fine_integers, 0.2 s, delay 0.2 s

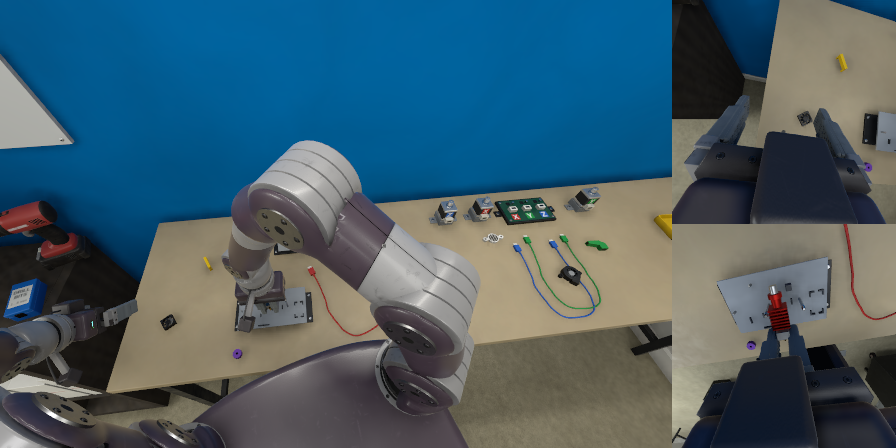R 317 22 107, -1 -1 -100, -25 -97 1, 17. L 429 361 133, 59 -19 -78, -25 -97 4, 94. Base. Camera 11 -25 773, 57 -22 -79, -37 -93 0
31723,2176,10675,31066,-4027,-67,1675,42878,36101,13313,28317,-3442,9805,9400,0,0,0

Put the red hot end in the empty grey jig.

31853,1546,8892,31180,-4125,-34,0,42887,36079,13311,28334,-3455,9803,9400,-14,-18,0
